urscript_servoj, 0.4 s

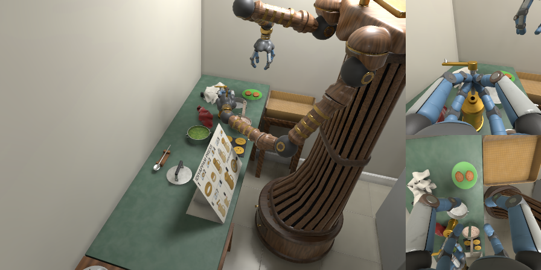R joints -10 106 111 139 -85 -64 119, 329 -527 308, 0 0 -100, -40 91 0, 83, tips 0 -51 179, 51 0 179, 0 51 179, -51 0 179. L joints 18 28 -73 78 114 -38 45, 575 -323 196, 0 -100 -7, -71 -5 71, 5, tips 0 11 176, 13 -3 177, 2 -14 177, -12 2 177. Torso joints 511. Base. Camera 685 1341 1246, 1 -76 -65, -100 -3 1
servoj([-0.1684, 1.8492, 1.9460, 2.4201, -1.4756, -1.1184, 2.0753]) # right
rq_move(147) # right
set_thumb([0.000, -0.051, 0.179]) # right
set_index([0.051, 0.000, 0.179]) # right
set_middle([0.000, 0.051, 0.179]) # right
set_ring([-0.051, 0.000, 0.179]) # right
servoj([0.3066, 0.4827, -1.2688, 1.3542, 1.9890, -0.6693, 0.7803]) # left
rq_move(248) # left
set_thumb([0.000, 0.011, 0.176]) # left
set_index([0.013, -0.003, 0.177]) # left
set_middle([0.002, -0.014, 0.177]) # left
set_ring([-0.012, 0.002, 0.177]) # left
set_torso([0.511])
set_base([0.000, 0.000, 0.0000])

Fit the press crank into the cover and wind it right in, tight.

servoj([-0.1681, 1.8493, 1.9458, 2.4197, -1.4766, -1.1187, 2.0757]) # right
set_middle([0.001, 0.051, 0.179]) # right
servoj([0.3024, 0.4764, -1.2627, 1.3447, 1.9882, -0.6675, 0.7675]) # left
rq_move(255) # left
set_thumb([0.000, -0.004, 0.166]) # left
set_index([-0.012, 0.002, 0.160]) # left
set_middle([0.000, 0.010, 0.160]) # left
set_ring([0.011, 0.000, 0.160]) # left
set_base([0.000, 0.000, -0.0004])
